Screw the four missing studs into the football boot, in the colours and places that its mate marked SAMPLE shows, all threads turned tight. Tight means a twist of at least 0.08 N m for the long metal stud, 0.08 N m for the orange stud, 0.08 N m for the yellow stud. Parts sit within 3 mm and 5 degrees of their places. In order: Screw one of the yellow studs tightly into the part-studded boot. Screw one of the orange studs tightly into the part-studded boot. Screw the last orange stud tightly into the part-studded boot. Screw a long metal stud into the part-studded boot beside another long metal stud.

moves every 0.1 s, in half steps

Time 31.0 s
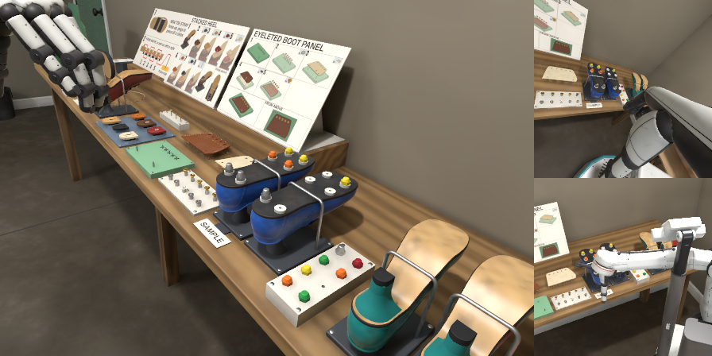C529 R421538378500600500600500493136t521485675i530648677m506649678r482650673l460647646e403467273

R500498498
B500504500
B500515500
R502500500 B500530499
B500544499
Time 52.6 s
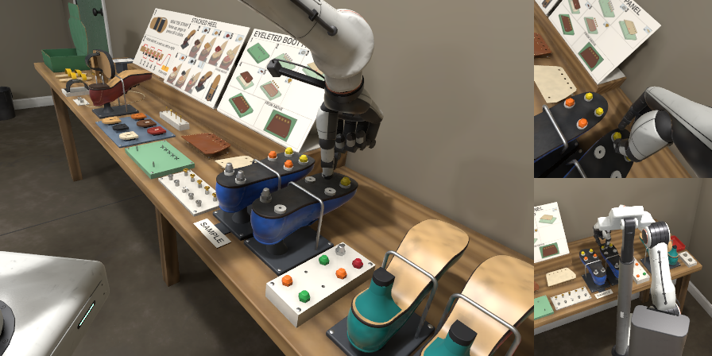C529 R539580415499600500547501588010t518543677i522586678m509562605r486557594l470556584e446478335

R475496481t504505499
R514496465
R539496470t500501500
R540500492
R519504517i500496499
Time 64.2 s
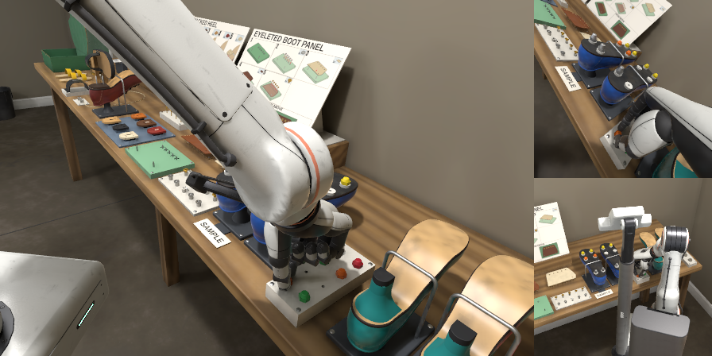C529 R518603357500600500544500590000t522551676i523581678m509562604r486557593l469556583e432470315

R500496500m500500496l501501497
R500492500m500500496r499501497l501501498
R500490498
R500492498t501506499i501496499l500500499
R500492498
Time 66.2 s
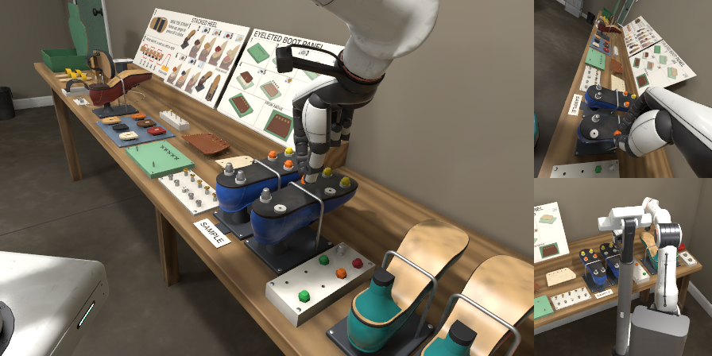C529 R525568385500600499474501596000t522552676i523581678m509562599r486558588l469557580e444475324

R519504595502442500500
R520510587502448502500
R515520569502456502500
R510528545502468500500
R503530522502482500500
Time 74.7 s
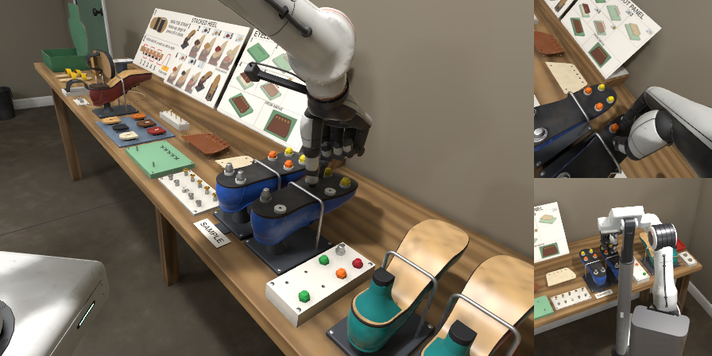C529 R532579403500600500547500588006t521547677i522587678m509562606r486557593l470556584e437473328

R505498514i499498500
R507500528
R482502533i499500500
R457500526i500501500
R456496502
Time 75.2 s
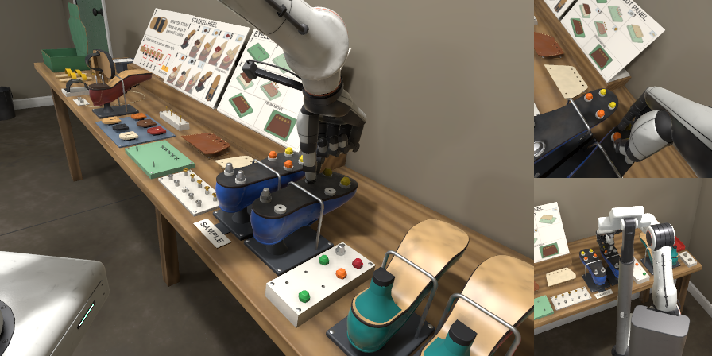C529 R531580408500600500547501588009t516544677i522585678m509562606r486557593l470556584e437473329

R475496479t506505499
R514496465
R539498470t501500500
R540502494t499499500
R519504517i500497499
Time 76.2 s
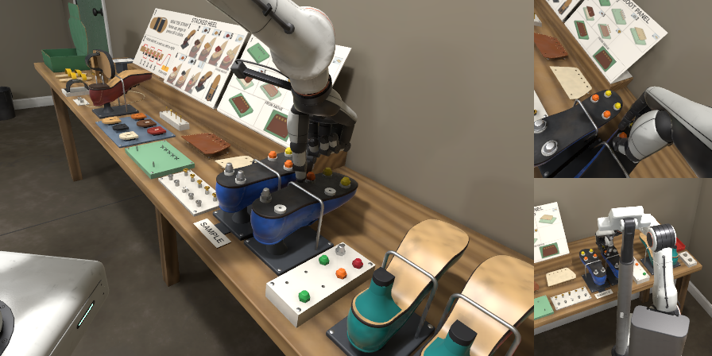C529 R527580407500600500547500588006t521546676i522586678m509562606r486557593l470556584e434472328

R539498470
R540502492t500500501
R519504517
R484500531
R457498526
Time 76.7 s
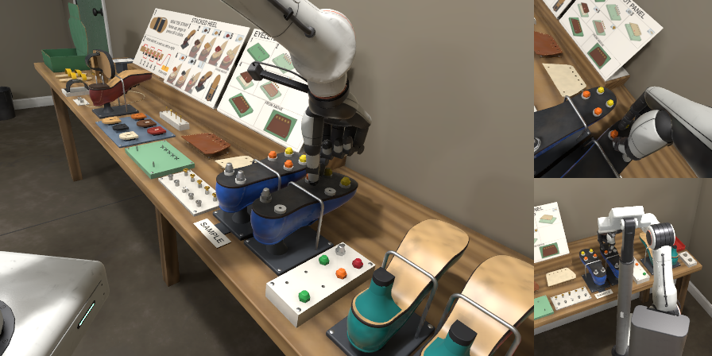C529 R532580408499600500547501588008t519544678i522586678m509562606r486557593l470556584e439474330

R456496504t503503499
R475496481
R514496465
R539498470
R540502492
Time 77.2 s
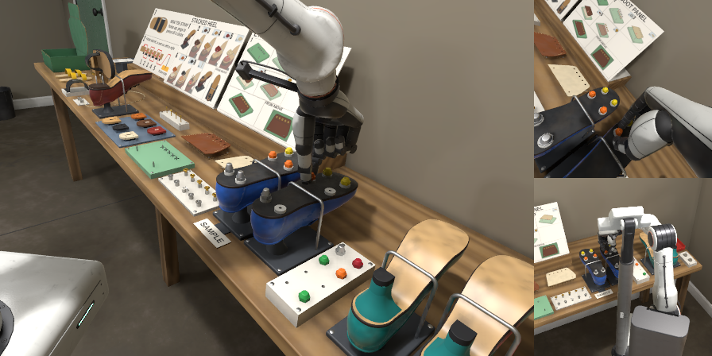C529 R531579404500600500547500588006t522547677i522588678m509562606r486557593l470556584e436473328

R519504517
R484500531
R457498526
R456496504
R473498481
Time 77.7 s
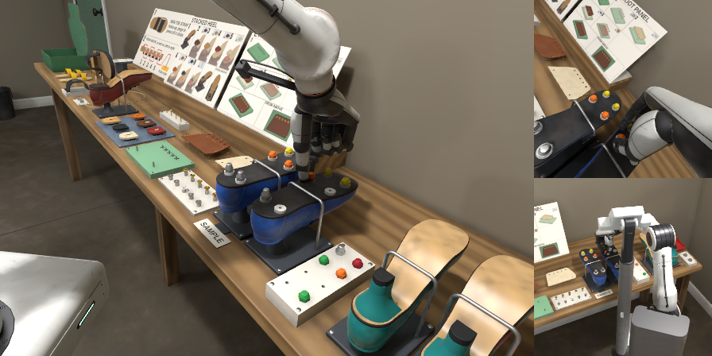C529 R528580409500600500547500588008t519544677i522586678m509562606r486557593l470556584e436473329

R514496467
R539496470
R540502492
R521504515
R484502531
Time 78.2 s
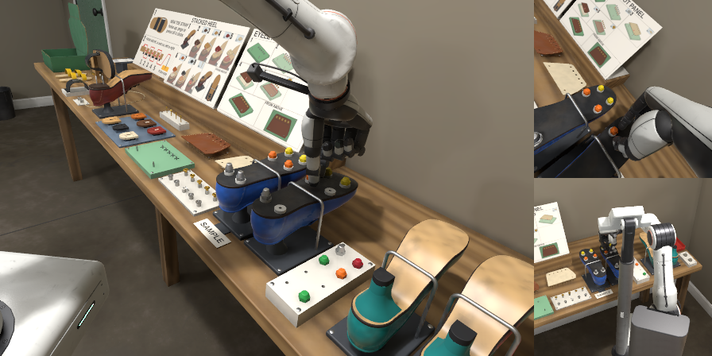C529 R533580406499600500547500588006t522547677i522586678m509562606r486557593l470556584e439474329

R457498528
R456496504
R475496481
R512496465
R540496468
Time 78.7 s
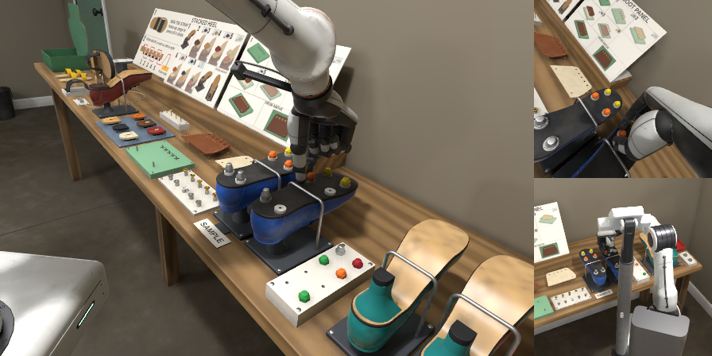C529 R528580406500600500547500588007t522547677i522588678m509562606r486557593l470556584e435472328

R540502492
R521506517
R484502531
R459498528
R459496510
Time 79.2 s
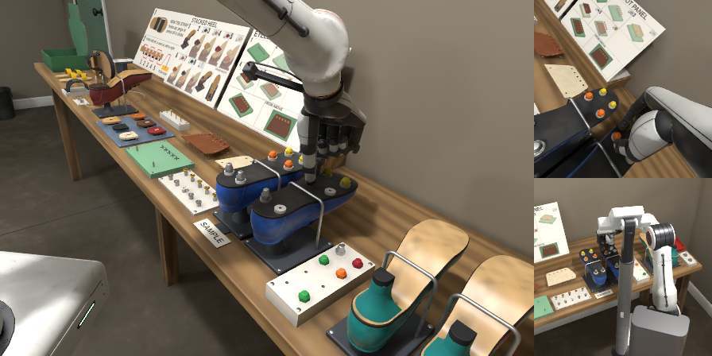C529 R530580409500600500547500588010t518542677i522586678m509562606r486557593l470556584e437474330

R480498493
R507500482t502503499
R517504483t500501500
R512502491
hold
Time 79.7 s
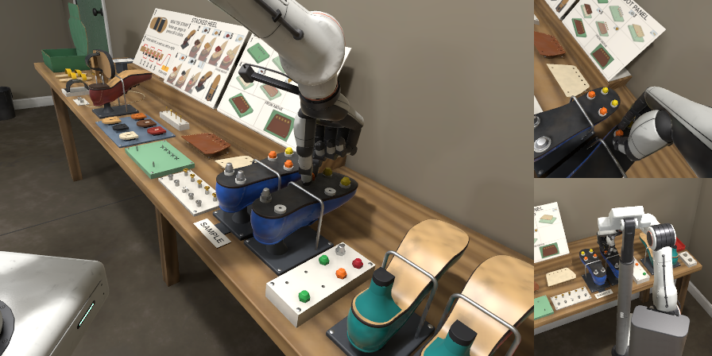C529 R530581407500600500547500588005t522547677i522585678m509562606r486557593l470556584e437473329

Rt499500500
Ri499501501
Rt500503500i500499501
Rt500505500i500496500
Rt500505500i501494500
Rt500501499i500498499
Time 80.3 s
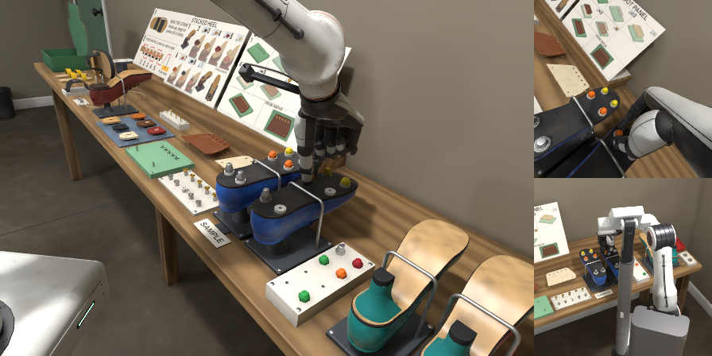C529 R530581407500600500547500588003t521548677i522584679m509562606r486557593l470556584e437473329

Rt500509497i501491497m500500498r500500499l500500499
Rt502518494i503483494m500499495r500500496l501500496
R498500498500502500500t502524492i504477492
R498500498500516500500i504478492m500500495r500500496l501501496
R498500498500530500500m500500495r500500496l501501496
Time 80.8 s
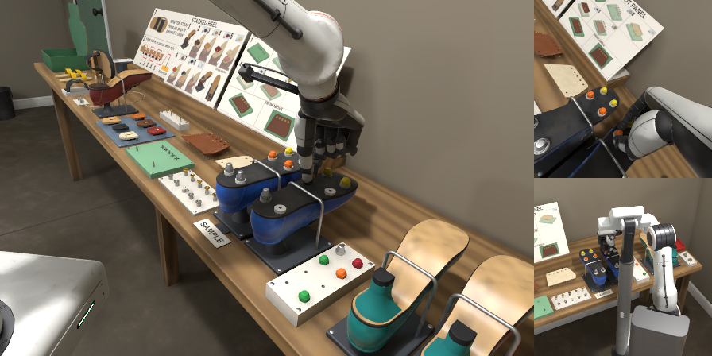C529 R530581407500600500549500587000t522550676i523582678m509561601r486557590l470556581e436473329

R498500498498536500500r500501496
R498500496498534500500t504523492m500500496r500501496l500501497
R498500496498536498500m500500496r500501496l500501497
R498500496498536498500
R498500498500534498500t505522493m500500496r500501496l500501497
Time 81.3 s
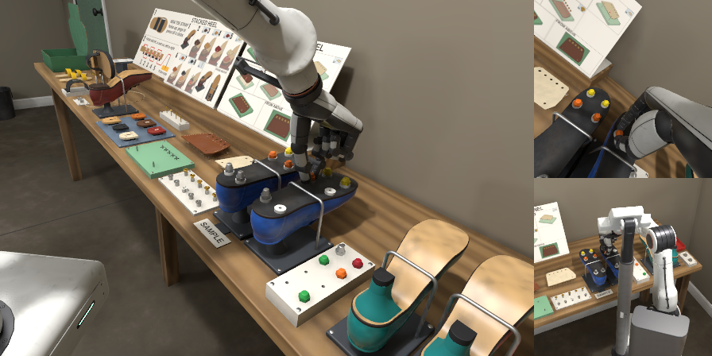C529 R530581407499600500577500564000t519551676i524582678m509562594r486558583l470558575e431471329

R498500498500532498500t506522493m500500496l500501497
R498500498498534500500
R498500498498534500500m500501497r499502498l500501499
R498500498498534500500
R498500496498542500500t507523492m500502499r499502499
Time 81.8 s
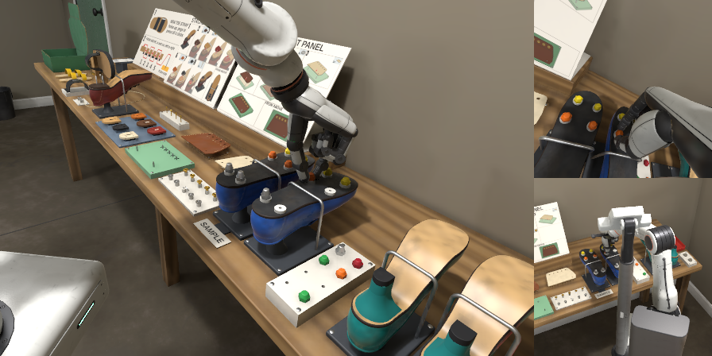C529 R530581407499600501593500537000t519550676i524582678m509563589r486560580l469559572e429471330

R498500498498550500500
R500500498498554498500
R500500496496558498500t509522493
R498500496496574500500
R498500496498580500500
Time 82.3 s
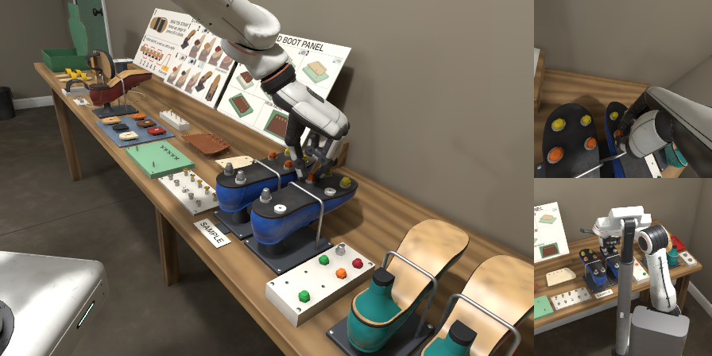C529 R530581407500600501599500484001t517550676i524582678m509564589r485561580l469559572e431474338

R498500496498550500500t512523492
R496500496498518502500
Rt518523492i502480492
hold
R496498494t513516496i501486495
R496496494t504505499i500496499
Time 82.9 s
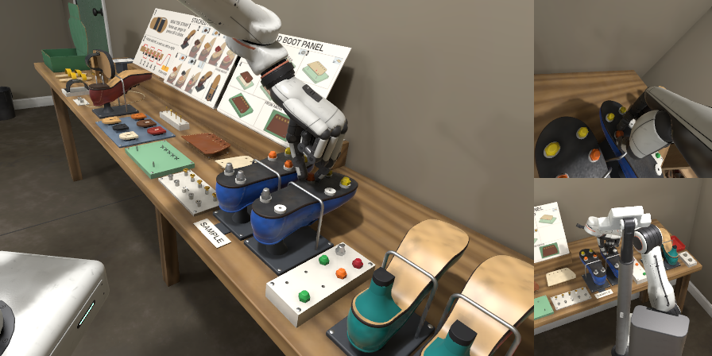C529 R530581407500600501593500463001t514550676i525581678m509564589r485561580l469559572e434476342

R498492494t500499500i500501500
R496482494t500499500i499502500
R496476496t500498500i499502500
R498482498t500497500i500502500
R498494500t503497500i499503500m500501504r500497504l500500503
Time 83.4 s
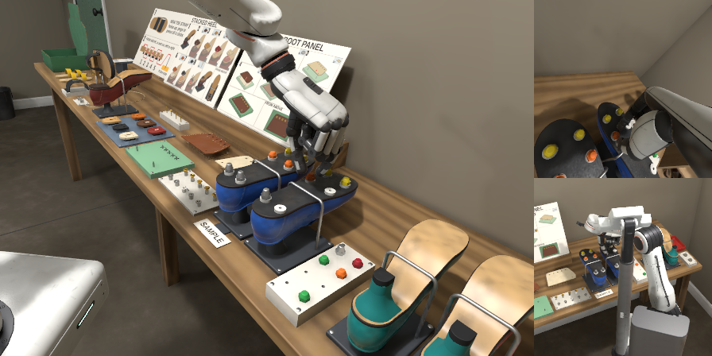C529 R530577406500600501593500462005t513547676i525584678m509564589r485561580l469559572e433475341

Rt505498501i498503500m500500507r500497509l501497507
Rt506499501m500499506r500499507l501498505
R500494496500498500500t505499501m500498510r500499504l501497507
R503476488500488500500t503500500r500500503l501499506
R505460476500474500500i499500500m499499507l501498504
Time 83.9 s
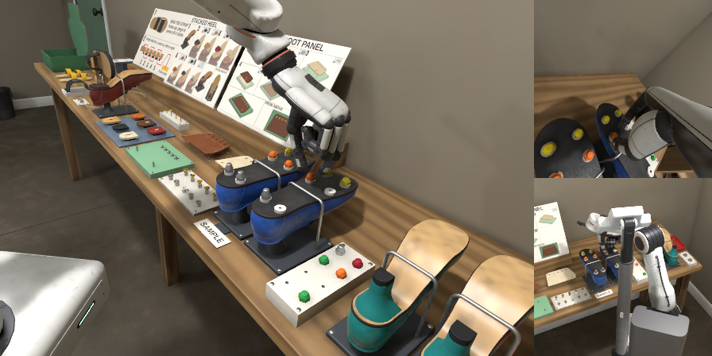C529 R530576406500600500594500466008t520545677i523587678m509562601r486558588l469556582e432475340

R510464450500452500500m499500503r500500503l501500502
R515478435500438500500m500500503r500500503l501500501
R515490435502442500500r500500503
R512496449502452500500m500500501r500500503l500500501
R510498452502456500500
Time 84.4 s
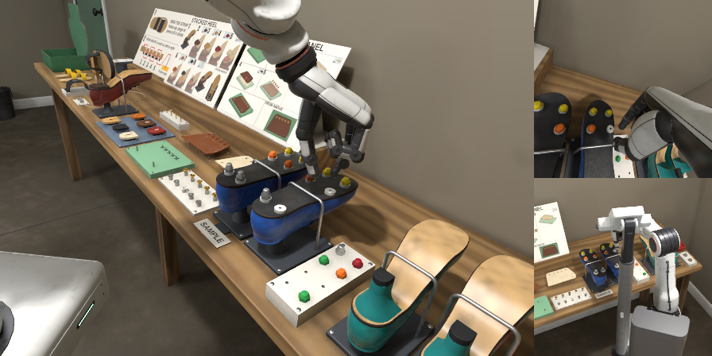C529 R534571391499600499598501517007t521546677i522587678m509562605r486557593l470556584e425469325

R510498456502460500500
R510498460502466500500
R508498462502470500500
R508498464502470500500
R508498464502470500500
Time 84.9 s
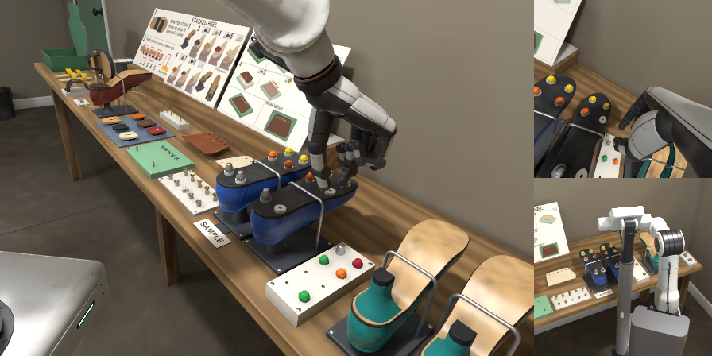C529 R537571381500600499588501548007t521546677i522587678m509562605r486557594l469556585e423468320

R510498462502468500500
R508498462502468500500
R508500462500468500500
R508500462500466500500
R510504462502464502500
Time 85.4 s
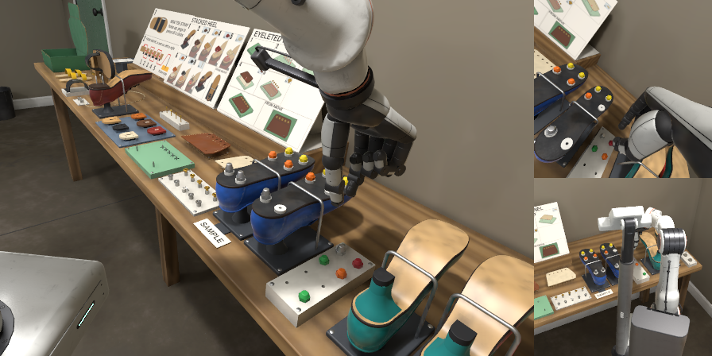C529 R539571371500600500569500572007t521546677i522587678m509562605r486557594l469556585e426469318

R510514458502458502500
R510526456500452502500
R510544460500458502500
R505574474500478502500
R501594486
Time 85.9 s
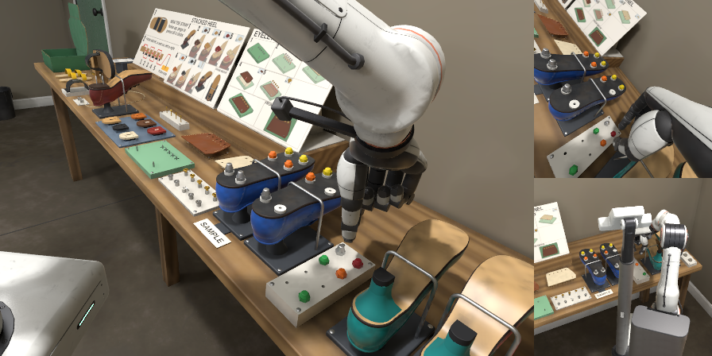C529 R542581363500600500544500590007t521546677i522587678m509562605r486557594l469556585e440473317

R496594494500500500500
R496578498
R496560500
R496540500
hold
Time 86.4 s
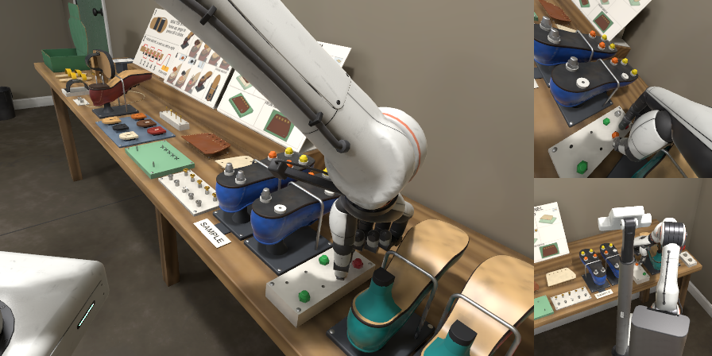C529 R542601362499600500544501590007t521546677i522587678m509562605r486557594l469556585e449477318

hold
R498496498
hold
R498504498t501505500i501494500
R498512500
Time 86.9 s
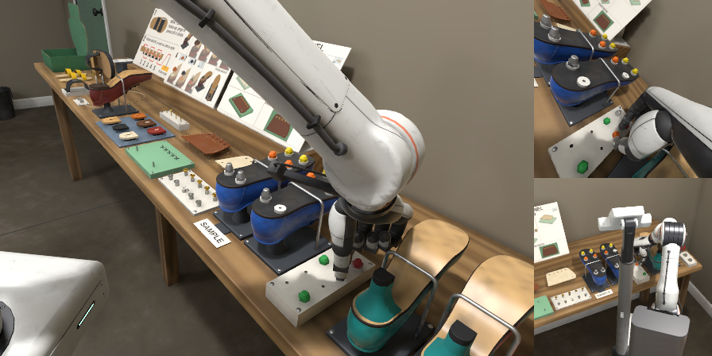C529 R542601362500600500544500590004t521548677i522584679m509562605r486557594l469556585e449477318

R498516500i501494500
Rt500504500i500494500
Rt500499500i500499500
Rt501506498i501494497m500500498r500500499l501500499
R498502498i501494497m500500496r500500496l501500497
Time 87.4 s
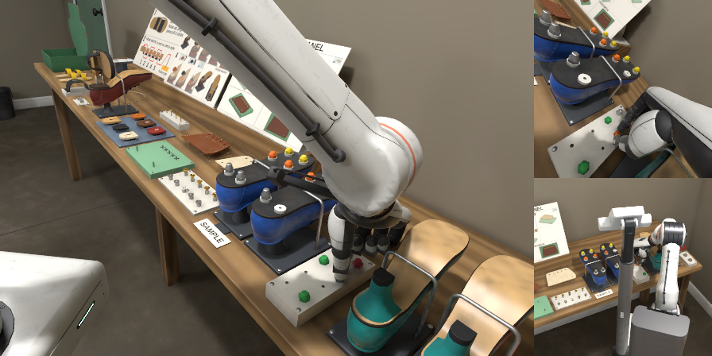C529 R542603363500600500544500590000t522551676i523579678m509562604r486557593l470556584e450478319

Rt500508498i501493498m500500496l501500496
Rm500500496r500500496
Rm500500497r500501497l500501498
R498496500l500501498
R498494500
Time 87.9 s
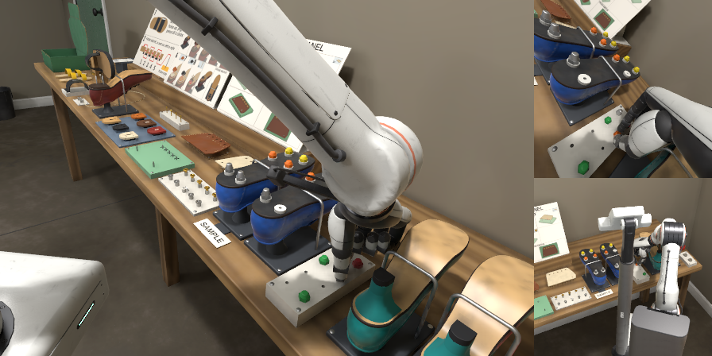C529 R542603363500600500544500590000t521551676i523579678m509562599r486558588l470557580e450478318

R498492500
R498490498
R498490498
R498488498
R498480498
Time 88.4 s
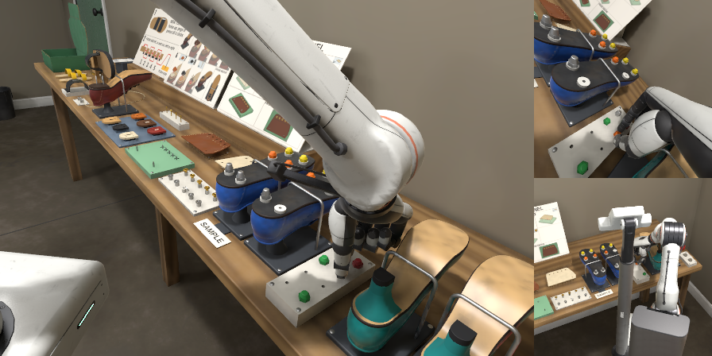C529 R542601363500600500544500590000t521551676i523579678m509562599r486558588l470557579e449477318

R500464498
R500442500
R498420500500494500500
R498402498500484500500
R498398506500466502500
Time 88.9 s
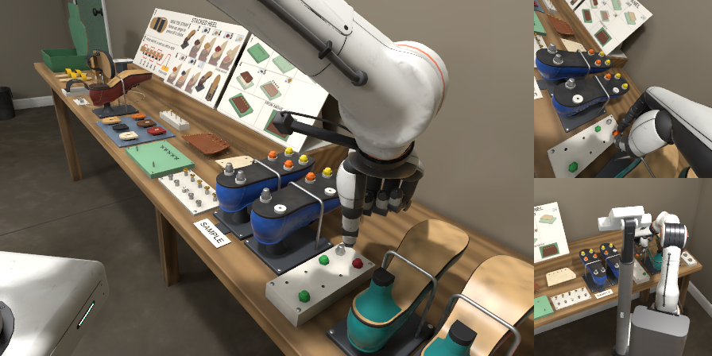C529 R542584363501600500539500592000t521552676i523579678m509562599r486558588l470557579e442474317

R497404524500444502500
R494424550500428502500
R490458578500422504500
R489484596500422504500
R487498600500424504500
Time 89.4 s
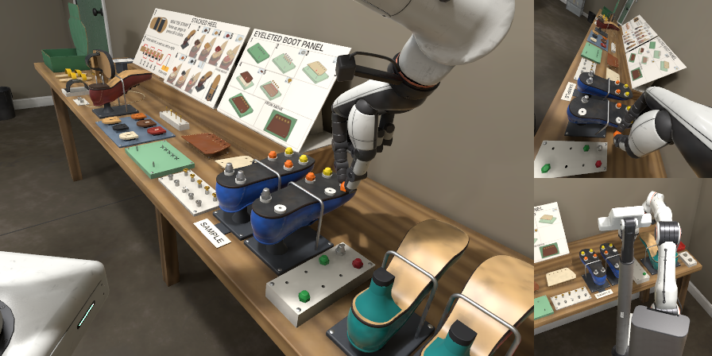C529 R540567381501600500470501595000t521552676i523579678m509562599r486558588l470557579e454481324

R487508594500428504500
R488522576500438504500
R492532552500454504500
R495534526502472502500t502507498m500500499
R498526508502486502500
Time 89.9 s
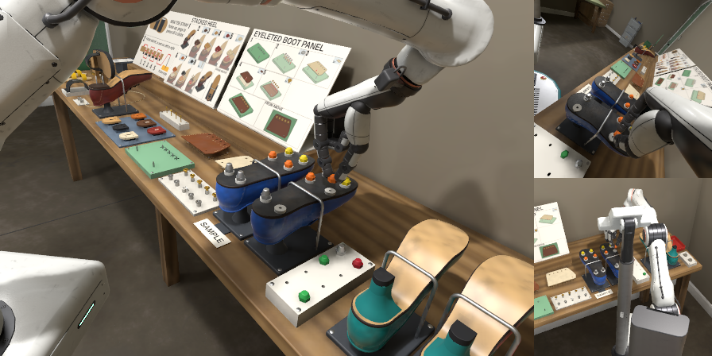C529 R539573396500600499433501575000t521552676i523579678m509562599r486558588l470557579e469496337

R498512500
hold
hold
hold
R496506498
R496514498
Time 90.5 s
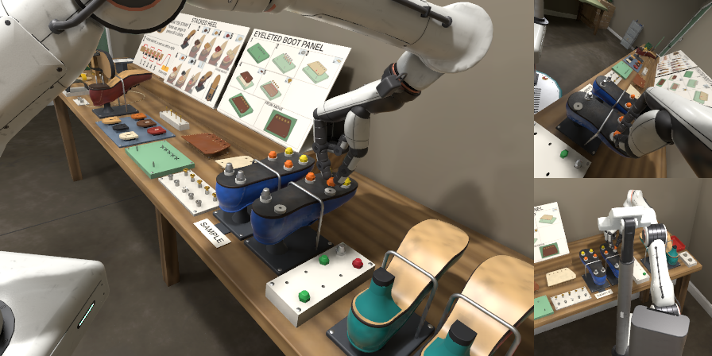C529 R538576396499600500432500573000t522552676i523579678m509562599r486558588l470557579e470497337

R498516500
R498510500500506498500
R498504498500536498500
R496502498500570498500
R496502498502586498500
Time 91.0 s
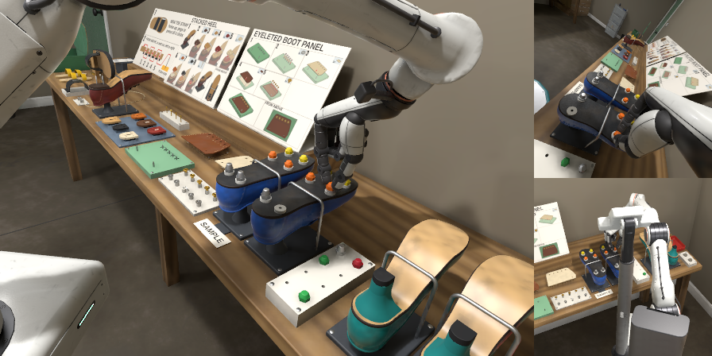C529 R538578396500600499446501584000t522551676i523579678m509562599r486558588l470557579e465491334

R496502498502590498500
R496502498502590498500
R496502498502584496500
R494502498500578496500
R494502498500566496500
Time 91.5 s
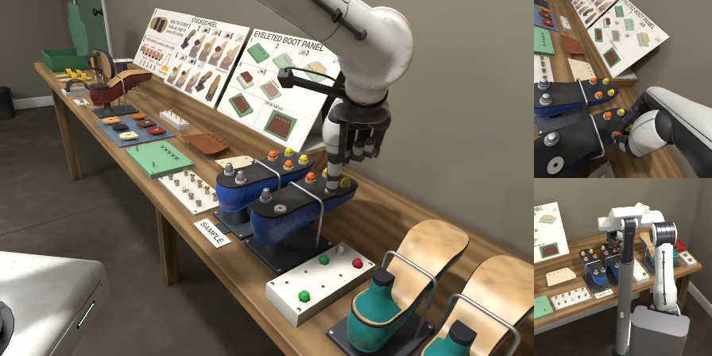C529 R539578396498600500524501597000t521551676i523579678m509562599r486558588l470557579e445476327

R494502498500540496500
R494502500500514496500
hold
hold
R496498496t503505499i501496499
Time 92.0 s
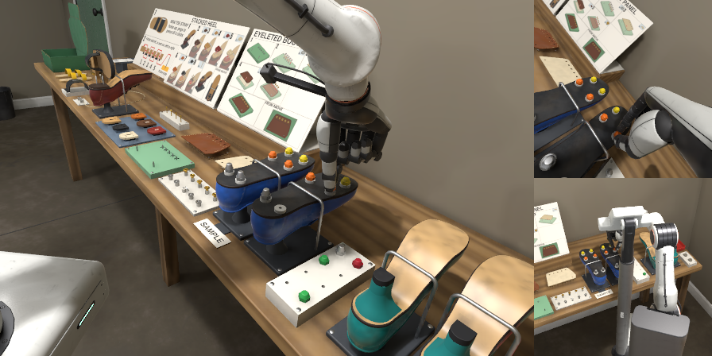C529 R539578396500600500547500588000t520551676i523579678m509562599r486558588l470557579e440474326

R498496494t501501500i500499500
Rt500499500i500501500
Rt500498500
Rt500497500i500501499
Rt500497500i500502500
